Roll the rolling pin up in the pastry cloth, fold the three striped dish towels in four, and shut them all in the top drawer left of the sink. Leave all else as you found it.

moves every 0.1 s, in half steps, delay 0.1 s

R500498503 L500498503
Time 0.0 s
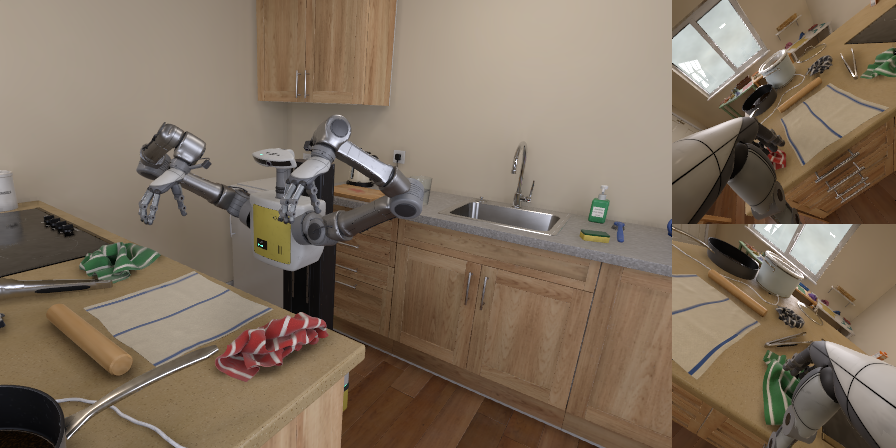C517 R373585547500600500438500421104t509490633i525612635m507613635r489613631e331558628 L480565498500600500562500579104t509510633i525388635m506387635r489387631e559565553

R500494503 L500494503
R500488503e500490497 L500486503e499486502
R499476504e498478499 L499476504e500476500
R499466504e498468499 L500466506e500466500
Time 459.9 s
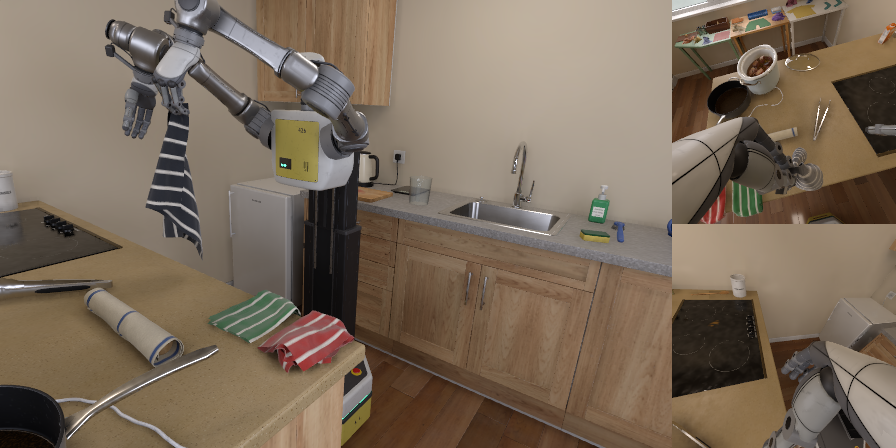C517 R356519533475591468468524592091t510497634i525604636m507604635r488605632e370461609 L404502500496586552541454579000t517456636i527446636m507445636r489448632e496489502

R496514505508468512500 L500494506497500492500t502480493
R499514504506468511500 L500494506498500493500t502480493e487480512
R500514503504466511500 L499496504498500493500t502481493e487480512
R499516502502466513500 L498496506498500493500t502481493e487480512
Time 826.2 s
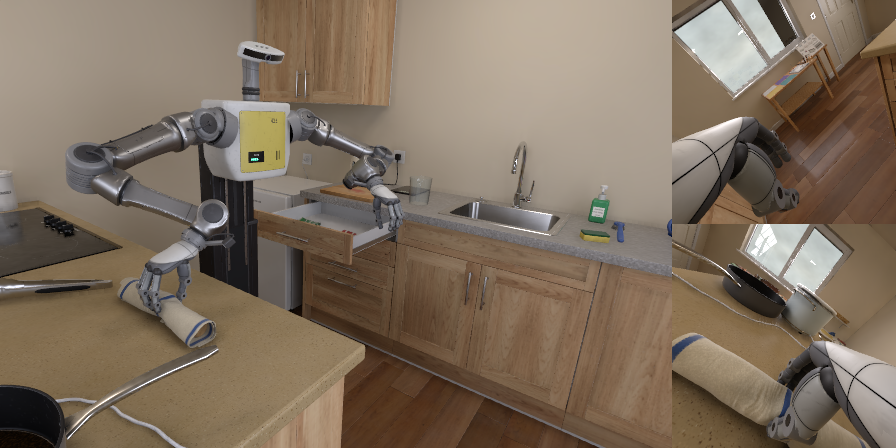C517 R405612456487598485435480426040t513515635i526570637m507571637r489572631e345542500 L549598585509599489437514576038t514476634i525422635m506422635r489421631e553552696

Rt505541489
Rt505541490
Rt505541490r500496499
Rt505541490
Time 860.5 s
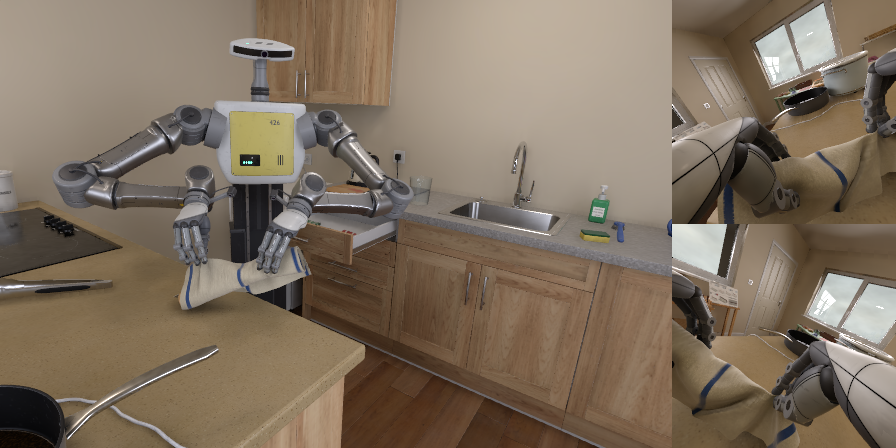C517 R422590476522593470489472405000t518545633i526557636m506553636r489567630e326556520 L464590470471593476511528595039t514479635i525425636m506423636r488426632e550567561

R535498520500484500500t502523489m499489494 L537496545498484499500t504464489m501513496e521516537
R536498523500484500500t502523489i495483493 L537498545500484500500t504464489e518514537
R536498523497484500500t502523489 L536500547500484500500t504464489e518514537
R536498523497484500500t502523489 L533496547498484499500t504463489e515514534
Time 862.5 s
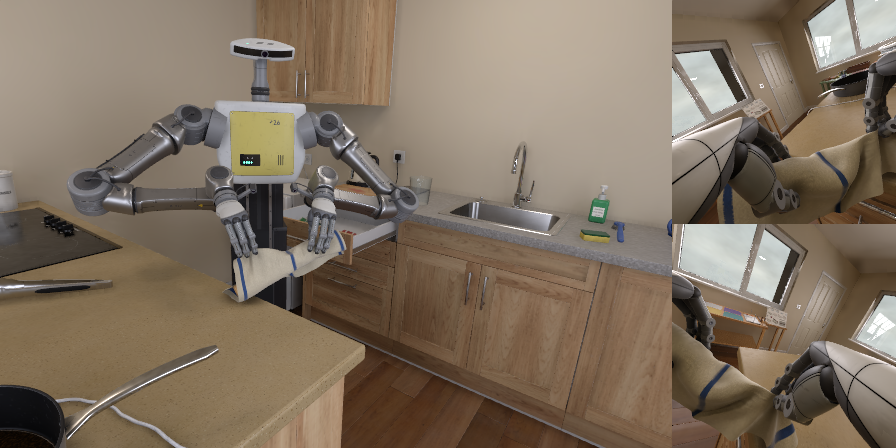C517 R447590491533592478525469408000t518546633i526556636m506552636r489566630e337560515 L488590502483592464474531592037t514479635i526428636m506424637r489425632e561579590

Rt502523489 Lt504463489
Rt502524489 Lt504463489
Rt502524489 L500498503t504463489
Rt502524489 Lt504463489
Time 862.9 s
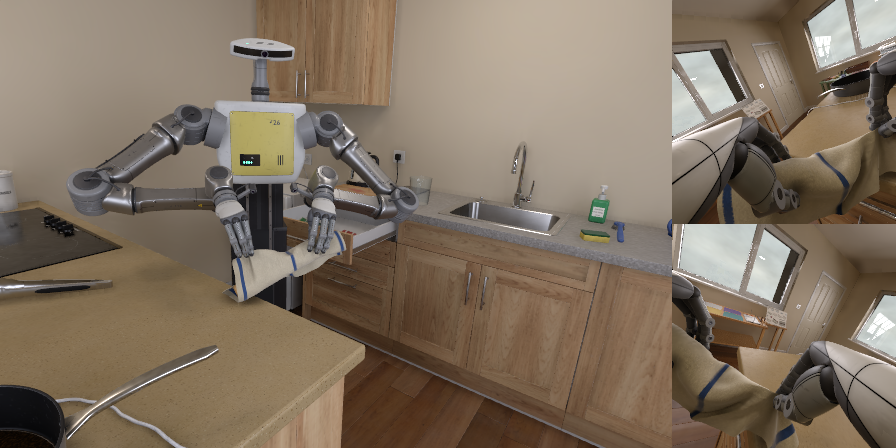C517 R447590491533592478525469408000t518545633i519559636m506552636r489566630e336560515 L488590502483592464474531592036t514479635i526429635m506424637r489425632e561579590

Rt502524489 Lt504463489
Rt502524489 Lt504463489
Rt502524489 Lt504463489
Rt502524489 Lt504463489
Rt502524489 Lt504463489
R497498500t502524489 L498498499t504463489
R487498494500506500500t502524489 L487498484500506500500t504463489
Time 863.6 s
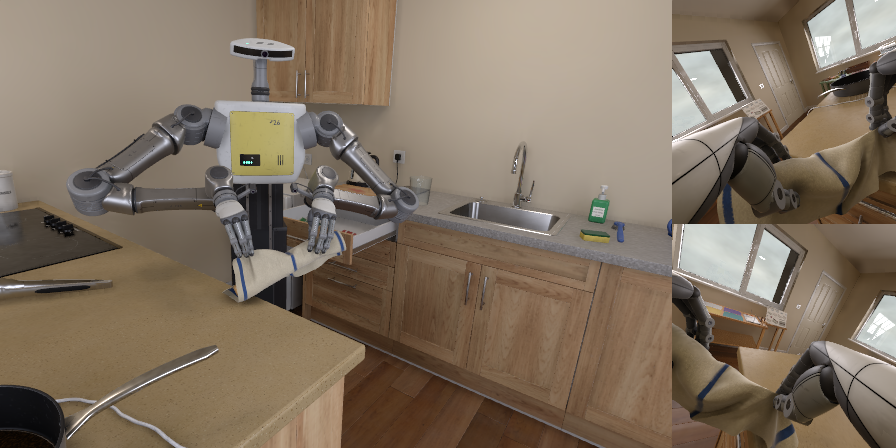C517 R447590491533592478525469408000t518545633i519559636m506552636r489566630e336560515 L488590502483592464474531592036t514479635i526429635m506424636r489425632e561579590

R473498485502512501500t502524489 L478496468503512500500t504463489e498482466
R469500481502514501500t502524489 L473496458503514500500t504463489e497478458
R467500480502514501500t502524489 L473496458502514501500t504463489i497515495m500513496e494482461
R469498481503514500500t502524489 L472498460502514501500t504463489r500505498e491484461
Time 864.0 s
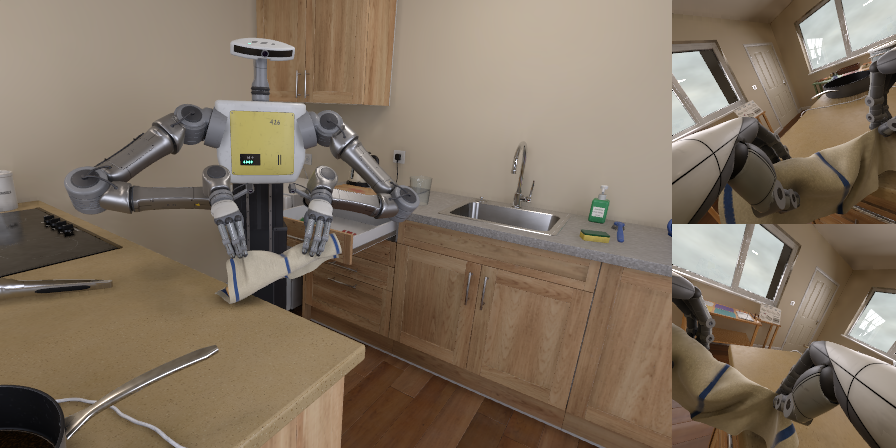C517 R443590488531592477519470407000t518545633i519559636m506552636r489566630e334559516 L484590496481592467481530594036t514479635i526429635m506424637r489425632e560576584

R470496482503516500500t502524489 L472496460503514500500t504463489i498515495
R469498484502516501500t502524489 L473496461503516500500t504463489
R468498483502514501500t502524489 L472496462502516501500t504463489
R470498482503514500500t502524489 L472496462502514501500t504463489r500504499
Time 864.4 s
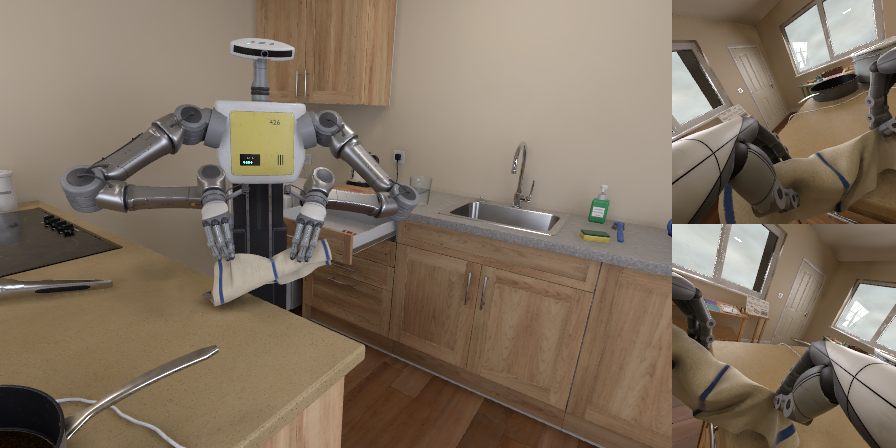C517 R436590484528593475508472404000t518546633i519559636m506552636r489566630e331558517 L478590487477593471491527596035t514479635i525430635m506425637r489425632e558573576

R471498485503516500500t502524489e493490499 L470496461503514500500t504463489
R471498485502516501500t502524489 L470496461503516500500t504463489
R471498485502516501500t502524489 L469496463502516501500t504463488
R471498485503516500500t502524489 L470498464502516501500t504464489
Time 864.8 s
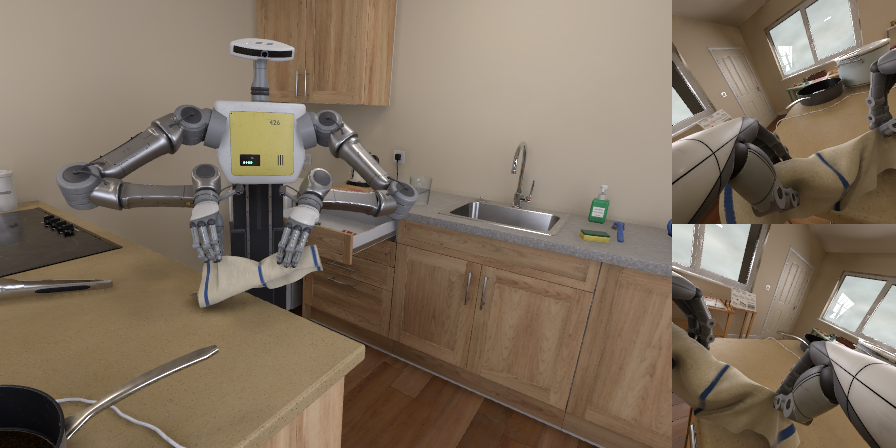C517 R429590480526593474498474403000t518546633i519559636m506552636r489566630e329557518 L471590478474594477502525597033t514477635i525431635m506424637r489424632e555569567

R471500488503516500500t502524489 L470500464500516500500t504465489
R471500491503518500500t502524489 L468504464501516498500t504465489e480476462
R471500491503518500500t502524489 L466506466503516500500t504465489e479476463
R471502491504518501500t502524489 L468508467503516500500t504465489e478478465
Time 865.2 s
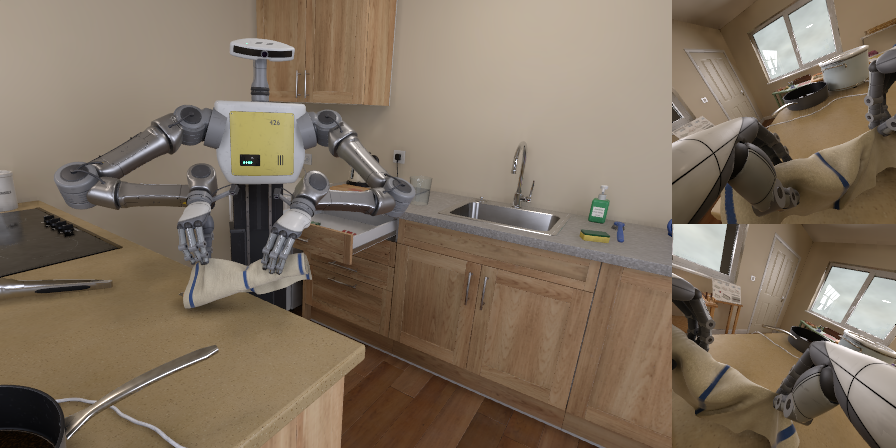C517 R423590477523594474486476404000t518546633i518559636m506552636r489566630e327557519 L464591470471594482514523596032t514476635i525431635m506424637r489424632e550565560

R473504495504518501500t502524489 L466512468503516500500t504466489i498513496m500514495e475482465
R473504498503518500500t502524489 L467514471501518498500t504466489e473482466
R474506499502518501500t502524489 L465516473500518500500t504467489e472482468
R475506502503518500500t502524489 L468518475503518500500t503473492i498510497m500512496r500504499
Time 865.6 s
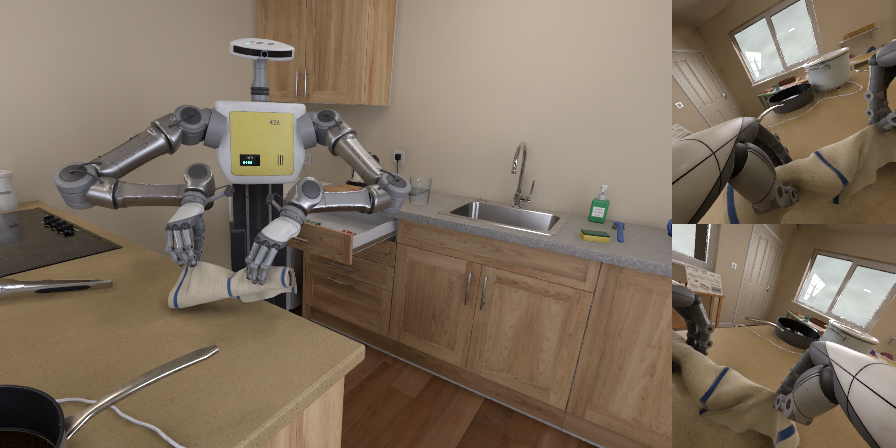C517 R416592475520594474473479406000t518546633i518559636m506552636r489566630e326557521 L456594463470595488527520594030t514475635i525432635m506425637r489424632e545560552

R478506504503518500500t502524489 L469520478503518500500t502478495i499507498m500510497r500503499
R479506506501518498500t502524489 L469518481501516498500t502484497i499504499m500508498
R482508508503518500500t502524489 L469518484501516498500t501488498i500502500m500507498r500501500
R482510511503518500500t502524489 L469518487501518498500t501492498i500501500
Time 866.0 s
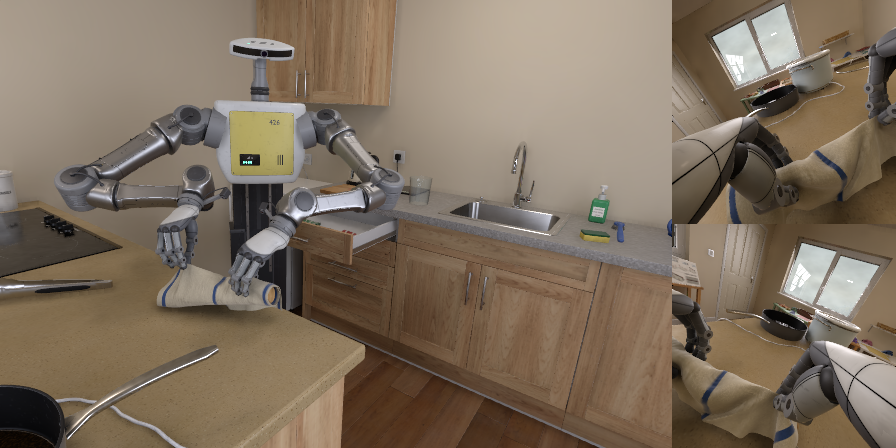C517 R411593475517595473461481410000t518546633i518559636m506552636r489566630e325559522 L449599458469595494539519590024t515470634i524433634m507427636r489426631e539556545

R484510513503518500500t502524489e507512501 L471520488503518500500t499498500i500501500m500502500r500501500
R484510515503518500500t502524489e507512501 L472516492503518500500t499505502i501498501m500500501
R487508518503518500500t502524489e511516502 L473512495501518498500t500502502i501502501m500503501r500505500
R490506521501520498500t502524489e513520503 L474510499503518497500t500499501m500504500
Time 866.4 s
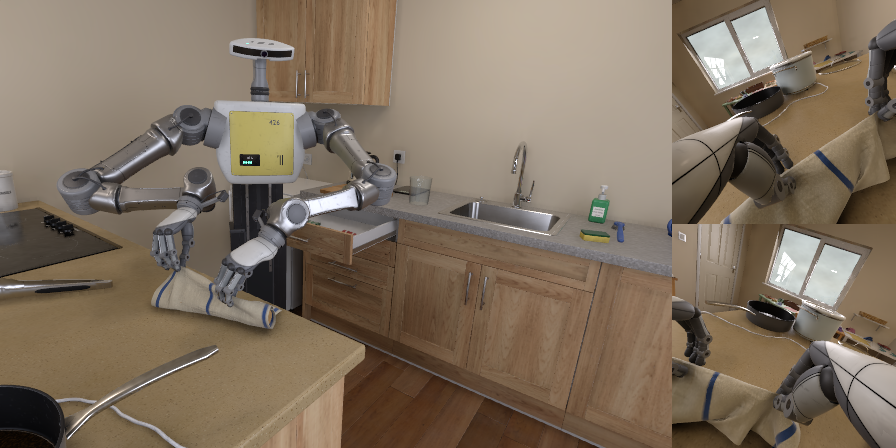C517 R407596477514595473449484416000t518546633i518559636m506552636r489566630e326562523 L442604455469595500551516584012t516462633i524435635m507433635r489427631e532551539

R492504522501518498500t502524489 L476510500503516497500t501495500i500505500m500506500r500504500
R495502515503510500500t502524489 L487504502501510498500t501495500i500505500m500505500r500505500
Rt502524489 L497500503t501496500i500505500m500505500r500505500
Rt502524489 Lt501496500i500506500m500506500r500505500
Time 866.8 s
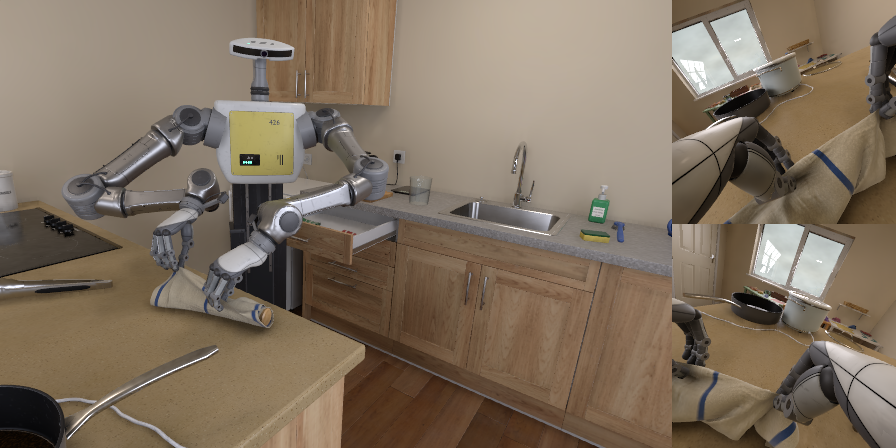C517 R405598480512596473439486422000t518546633i518559636m506552636r489566630e328566524 L437606454471596505561514578005t517460634i525438636m507439636r489433631e527547535

Rt502524489 Lt501496500i500506500m500505500r500505500
Rt502524489 Lt501495500i499506499m500506500r500505500
Rt502524489 Lt501494499i499507498m500506499r500505500
Rt502524489 Lt501492498m500503498r500506500
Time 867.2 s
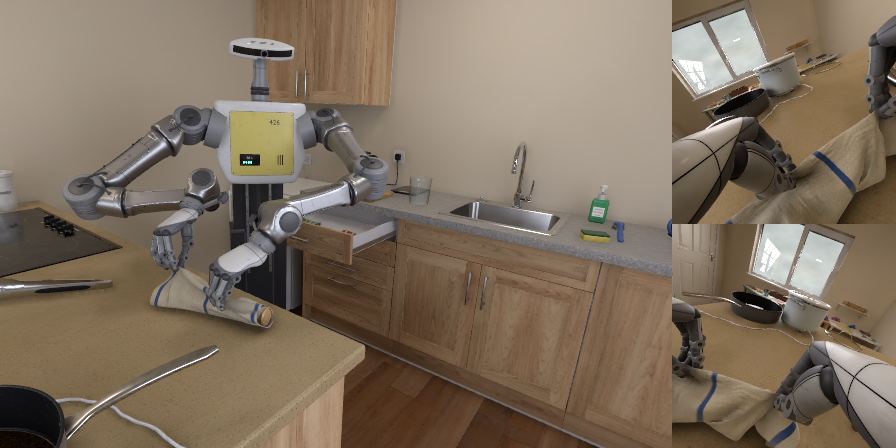C517 R405598480512596474439486422000t518546633i518559636m506552636r489566630e328566524 L437606454471596505561514578000t517459635i526443636m507444636r489439631e527547535

Rt502524489 Lt502480493i497512495m499506496r500508500
Rt502524489 Lt504470488i495517493m499509495
Rt502524489 Lt504467485i494519492m499511495
Rt502524489 Lt504468486
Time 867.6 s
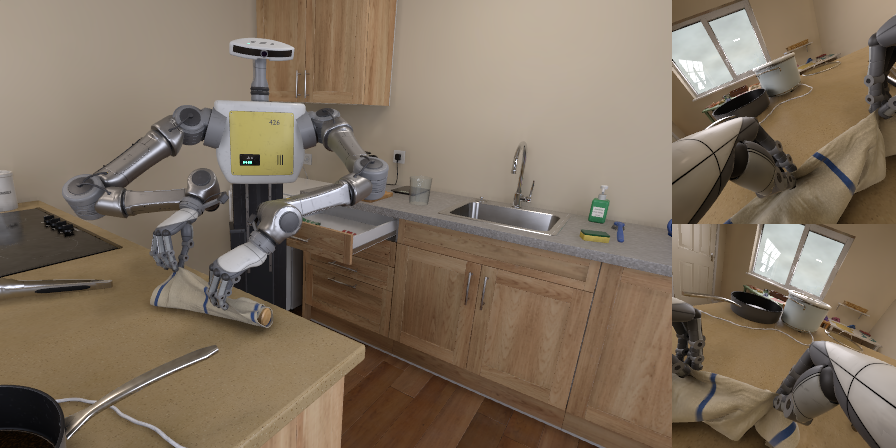C517 R405598480512596474439486422000t518546633i518559636m506552636r489566630e328566524 L437606454471596505561514578000t517458635i526444636m507444636r489448632e527547535

Rt502524489 Lt504468486
Rt502524489 Lt504468486
Rt502524489 Lt504468485i492515493m499511494
R495498496500498500500t502524489 L500498500t504468485
R489498482501496498500t502524489 L497498495499498502500t504468486
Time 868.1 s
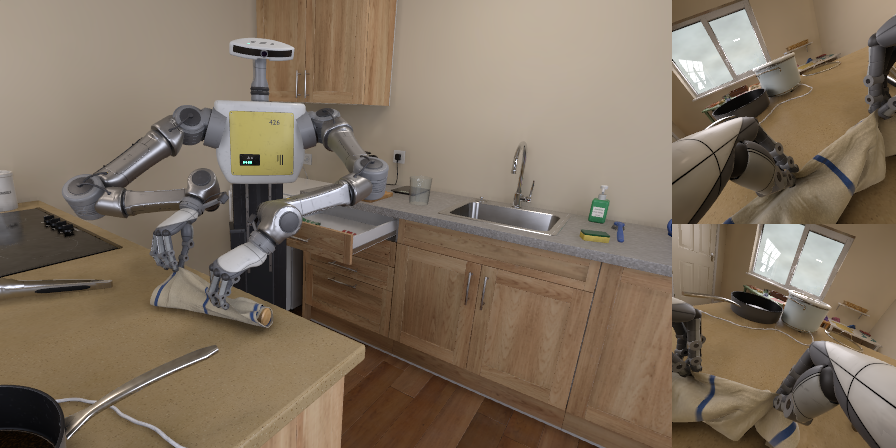C517 R405598480512596474439486422000t518546633i518559636m506552636r489566630e328566524 L437606454471596505561514578000t517457635i528447635m508445636r489449631e527547535

R483498474501496498500t502524489 L495498490499496502500t504469485i493517492
R480500475501496498500t502524489 L495498490497496500500t504469485
R481500476501494498500t502524489 L495496490497496500500t504469485
R484500476500494500500t502524489 L495496490499496502500t504469486
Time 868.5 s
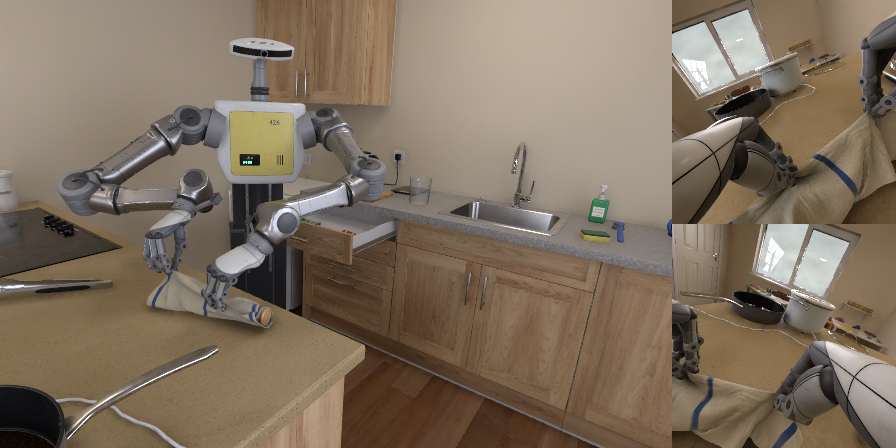C517 R402598475513596475442487420000t518546633i518559636m506552636r489566630e324562525 L436606452471596504559515579000t517456635i527447636m509445636r489449631e525547535

R484500476500494500500t502524489 L495498490499496502500t504469486
R483502474501494498500t502524489 L495498490497496500500t504469486
R483504474t502524489e480480504 L494498489496496502500t504469486
R483504477500496497500t502524489e482478503 L491496489t504469486
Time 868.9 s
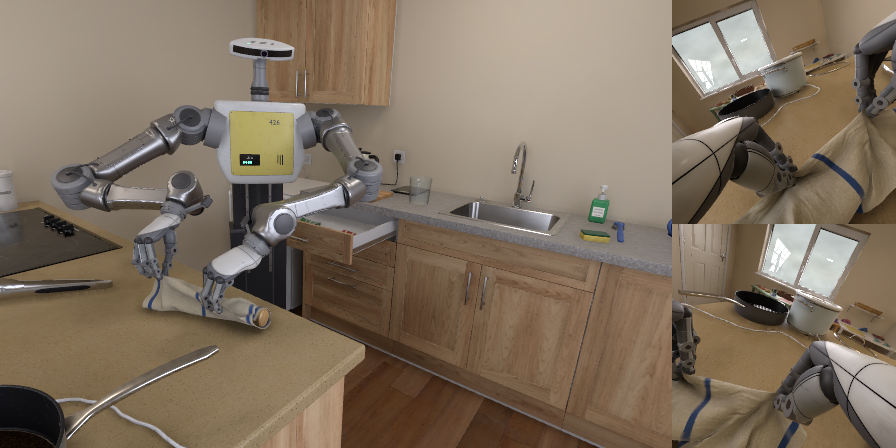C517 R398599469515596477445489417000t518546633i518559636m506552636r489566630e320559527 L435606449470595502557516581000t517456635i527447636m509445636r489449631e522548534

R484504476501494498500t502524489 L492498491499496502500t504469486
R484502476501494498500t502524489 L492498491496496502500t504469486
R484504476500494500500t502524489 L492500491496496502500t504469486
R483506477500494500500t502524489 L492502491496496502500t504469486
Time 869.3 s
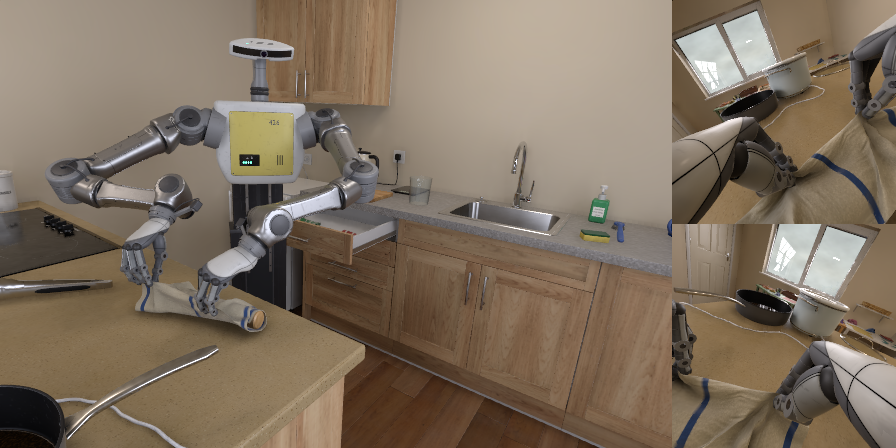C517 R395601464517596479448490415000t518546633i518559636m506552636r489566630e316555527 L432606446469595500554518582000t517456635i527447636m509445636r489449631e519549534

R484508476501494498500t502524489 L491504489496496502500t504468486
R484510476501494498500t502524489 L491504489496496502500t504468486
R483510477501494498500t502524489 L489504488496496502500t504469486
R484512478501494498500t502524489 L489506488496496502500t504468486
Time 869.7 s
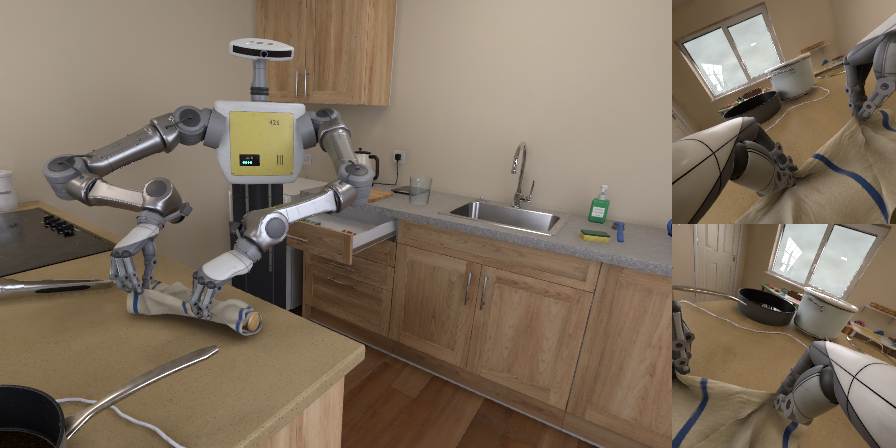C517 R391603458518596481452491413000t518546633i518559636m506552636r489566630e314553529 L430607443468595497552520583000t517456635i527446636m509444636r489449631e515551533

R484514478501494498500t502524489 L491506487496496502500t504468486
R486514477501494498500t502524489 L489508488495496503500t504468486
R490508484t502524489 L492504493t504468485m497512494
Rt502524489 Lt504468485
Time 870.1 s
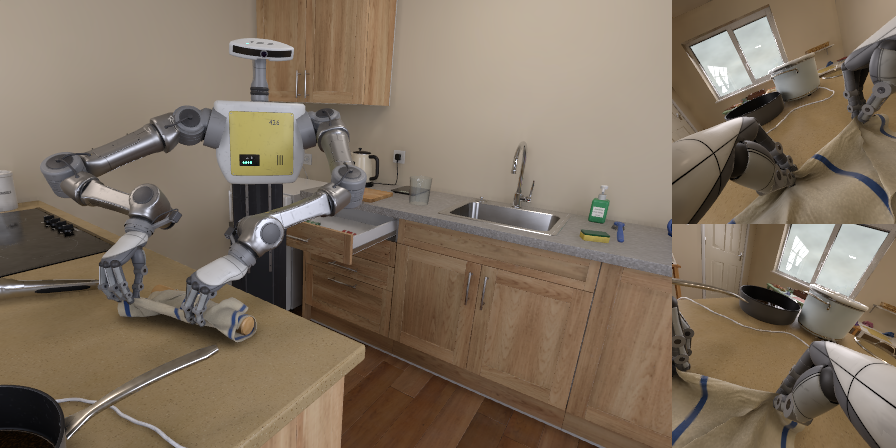C517 R388607453520597483456493411000t518545633i518559636m506552636r489566630e312551530 L427609439466594494549523584000t517456635i527446636m509444636r489449631e511553533

Rt502524489 Lt504468485
Rt502524489 Lt504469486
R500498503t502524489 Lt504469486
Rt502524489 Lt504469486
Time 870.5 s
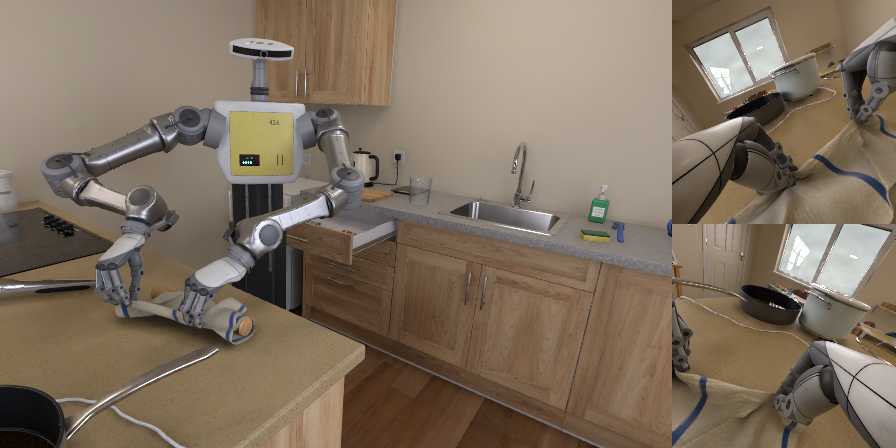C517 R388607452520596483456493410000t518545633i518559636m506552636r489566630e312551530 L427610439466594493549524584000t517456635i527446636m507444637r489449631e510554533

Rt502524489 Lt504469486
Rt502524489 Lt504469486
R503498503t502524489 Lt504469486
Rt502524489 Lt504469486
Rt502524489 Lt504469486
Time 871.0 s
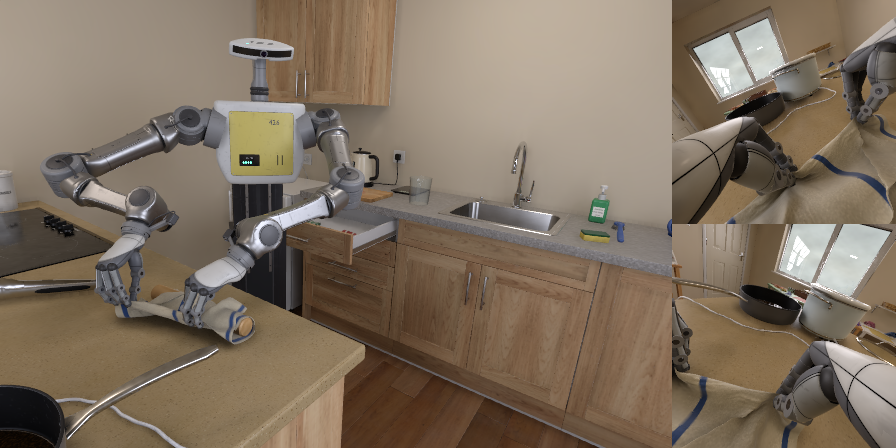C517 R388607452520596483456493410000t518546633i518559636m506552636r489566630e312552530 L427610439466594493549524584000t517456635i527446636m507444637r489449631e510554533

Rt502524489 Lt504469486
R497500500t502524489 L500498503t504469486
R492504493500498500500t502524489 L495502496t504469486
R486510488t502524489 L489504491499500502500t504469486
R483512486500498500500t502524489e497494500 L485504490496500502500t504468486
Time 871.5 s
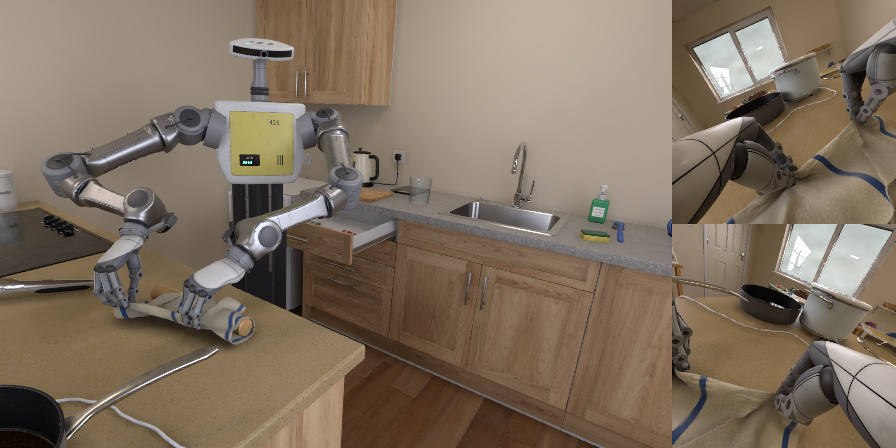C517 R387608451520597483457493410000t518545633i518559636m506552636r489566630e312552530 L426610438466594493549524584000t517456635i527446636m507444637r489449631e509554533

R483512486501498498500t502524489 L484504491t504469486
R484508488501498498500t502524489 L485504490497498500500t504469486
R484508491500496500500t502524489 L484502491497498500500t504469486
R484506491t502524489 L484500491496500502500t504469486
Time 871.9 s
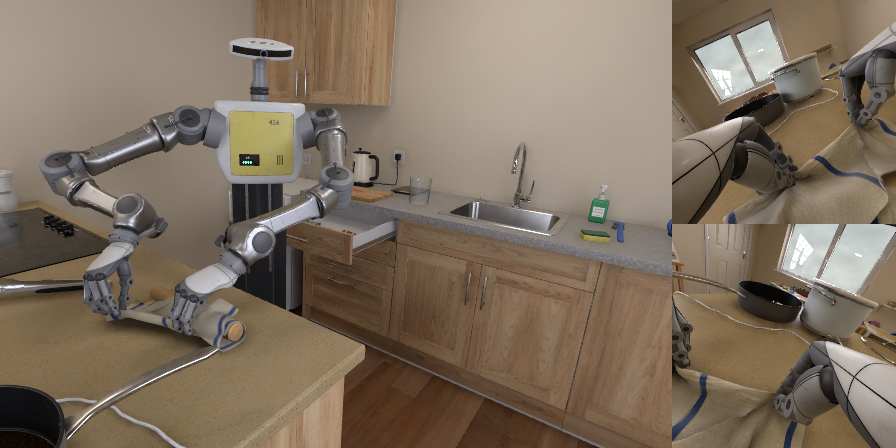C517 R383611448521597485458495409000t518545633i518559636m506552636r489566630e311550531 L422612435465593491548526584000t517456635i527446636m507444637r489449631e502554532

R485504493t502524489 L482500493t504469486
R484502494501502498500t502524489 L484500491496500502500t504469486
R485502495t502524489 L482498493495500503500t504469486
R484502497500504500500t502524489 L482498493495498503500t504469486
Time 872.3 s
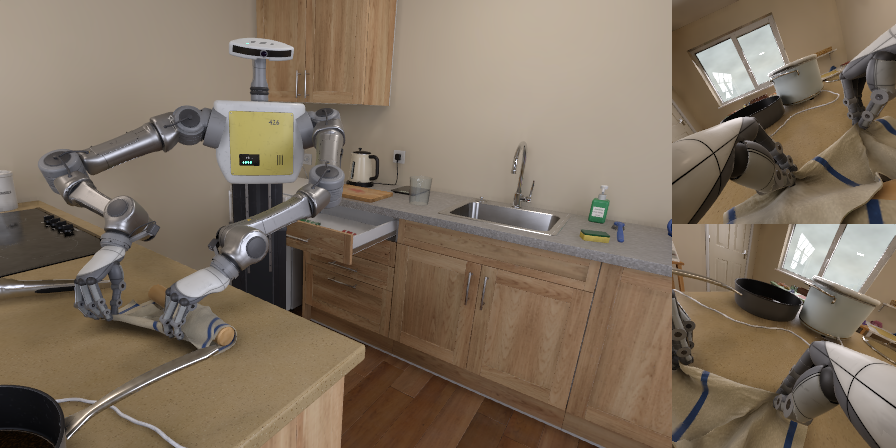C517 R379613445522596485459495409000t518545633i518559636m506552636r489566630e310550532 L418612432464592489548529583000t517456635i527446636m507444637r489449631e495553531

R483502498500504500500t502524489 L481498491495498503500t504469486
R483500498500504500500t502524489 L480498493493500502500t504469485e451484495
R482500500500504500500t502524489 L481498491493500502500t504469485e449478495
R483500501t502524489 L481494491495500503500t504469486e438482499
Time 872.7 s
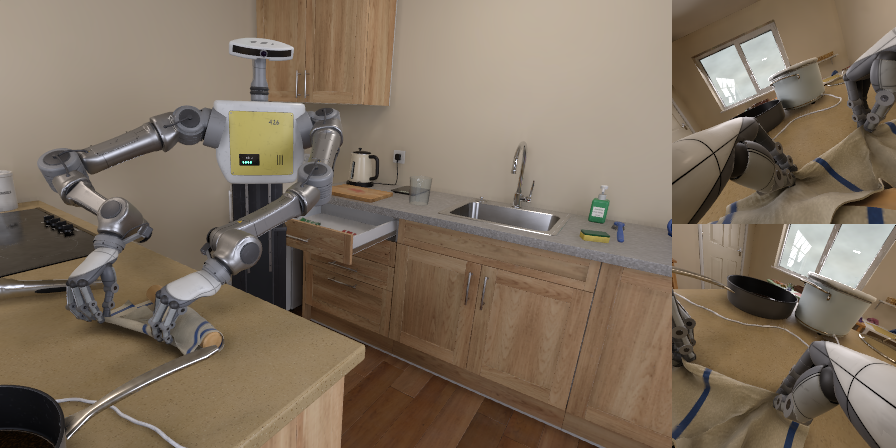C517 R375613444521597485456496410000t518546633i518559636m506552636r489566630e309549533 L413613429462591485547533582000t517456635i527446636m507444637r489449631e488551531

R487498502501502498500t502524489 L484496497496500502500t504468486e439488503
R492496503t502524489 L492496503t504468486e462492504
Rt502524489 Lt504468486e483498501
Rt502524489 L503494508t504469485
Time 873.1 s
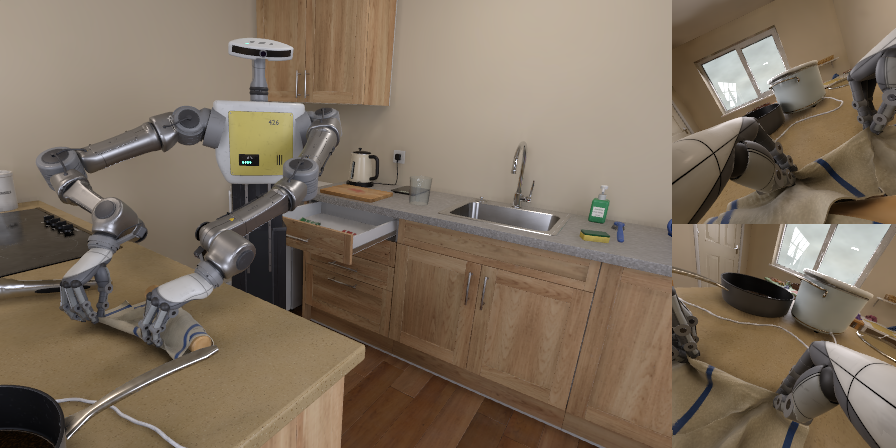C517 R373614445522596485455497411000t518546633i518559636m506552636r489566630e308548534 L410613426460590483547536581000t517456635i527446636m507444637r489449631e478549531

Rt502524489 Lt504469485m498513494
Rt502524489 Lt504469485
Rt502524489 Lt504469486
Rt502524489 Lt504468486
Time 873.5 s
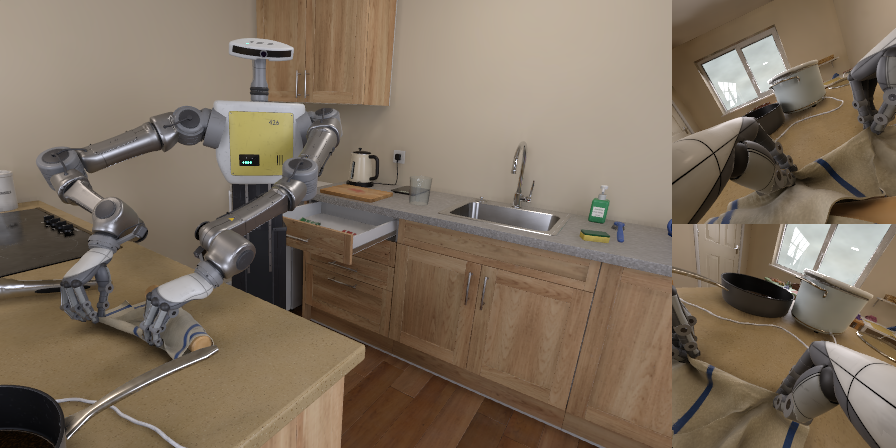C517 R373614445522596485455497411000t518546633i518559636m506552636r489566630e308548534 L410613426460590483547536581000t517456635i527446636m504446636r489449631e477548531

Rt502524489 Lt504468485
Rt502524489 Lt504468485
Rt502524489 Lt504469485
Rt502524489 Lt504469485
Rt502524489 Lt504469485
Rt502524489 Lt504468485
Rt502523489 Lt504469486m501510494r500499500
R500496503t501513494i504487494m500499497r500502501 L503494508t502481492i496509496m501503497r500494501
R500494500t498496499i505501498m501508499r500505501 L500492506t499501498i499493500m502490499r500489500
R498494499t497484501i504512499m501518500r500506501 L500488503t498514499i500482501m502484500r500478502e459490507
Rt497481502i502513499m501518500 L499492507t497517499i499485499m501485499r500484500e452488506
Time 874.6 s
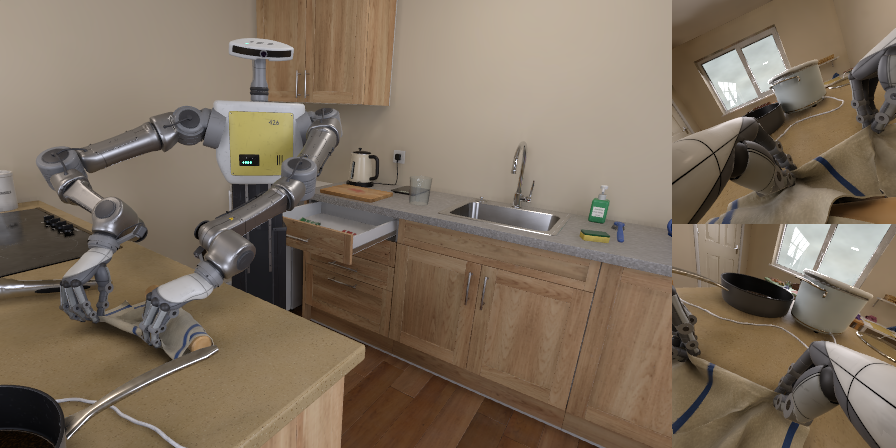C517 R373613444522596485455497411000t518546632i523560636m506555635r489568631e308548534 L410613426460590483547536581000t518456634i526443636m505443636r489443632e475548531

R499494502 Lt498514500i499488499m500490500r500491499e465492507
R500494500t499496501i501503500m500504500r500501500 L502496513501500498500t499505500i499496499
R500494500 Li500499500m500499500
Le502506501
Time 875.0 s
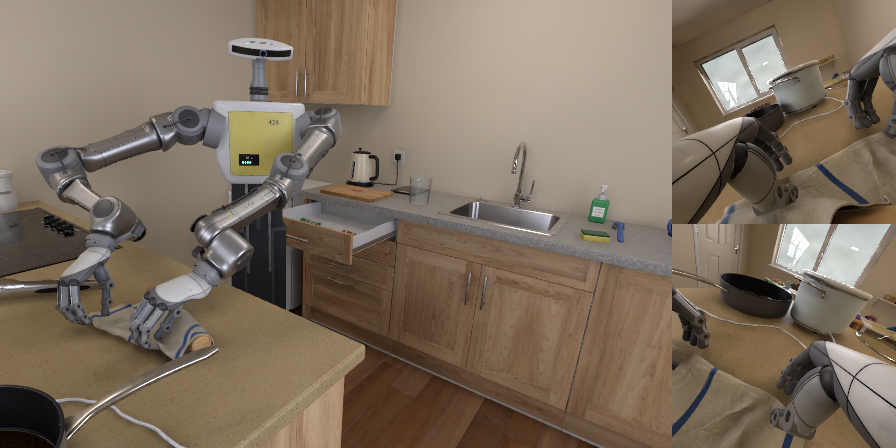C517 R372613444522596485455497411029t515528634i525573635m507573635r488572631e307547534 L410613426461590484547535581028t515472634i525427635m506428635r489427631e468546532

R502496501 L502494510i500501500
R502496501
hold
hold
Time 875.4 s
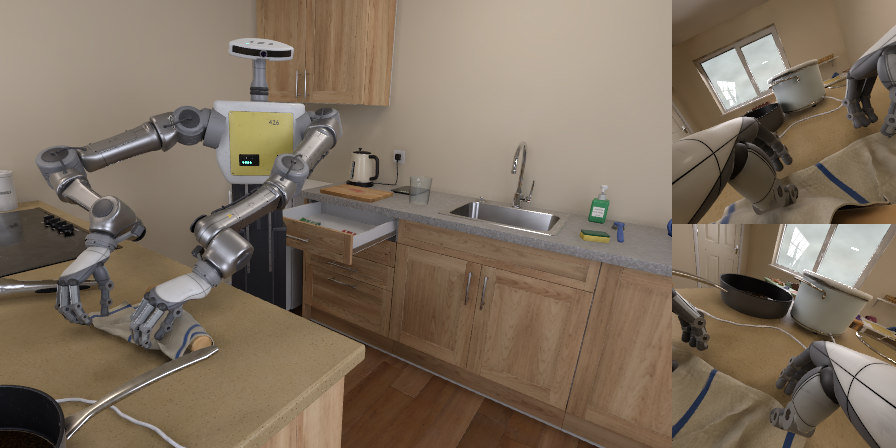C517 R372613443522596485455497411027t515529634i525572635m507572635r488573631e307547533 L410613426461591484547535581027t515471634i525428635m506428635r489427631e468547533

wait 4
R503496503
hold
hold
R500488503 L505476504e525500495
R500476503 L503470505e547498488
R502470501 L504474511503500500500e545490488
